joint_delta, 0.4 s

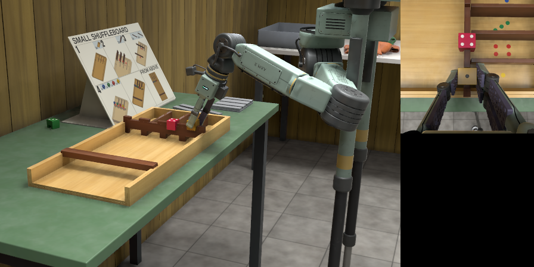R joints -118 82 72 137 90 84 -19, 524 254 80, 42 0 -91, 2 -100 1, 31. Torso joints 609. Base. Camera -140 1724 543, 38 -87 -30, -91 -41 1

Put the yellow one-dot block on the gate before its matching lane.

R497492515502513495508469
